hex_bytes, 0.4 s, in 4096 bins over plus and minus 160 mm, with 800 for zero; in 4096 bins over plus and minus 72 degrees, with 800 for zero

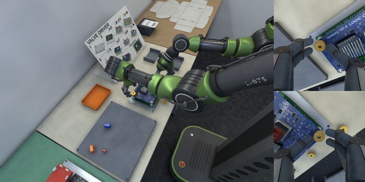R 119 712 595, 2 100 0, 94 -2 35, 26, tips 0 -22 145, 12 21 147, -12 21 146. L -54 712 505, -2 100 0, 93 2 38, 25, tips 0 21 145, 12 -21 147, -12 -21 147. Base. Camera 766, -4 81 58, 100 5 0

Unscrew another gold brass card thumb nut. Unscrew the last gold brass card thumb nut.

8007FD8258047FD8F7CC38008008008008008008008008007FE80482B8018018FACBF80080C807800800800800800800800800800
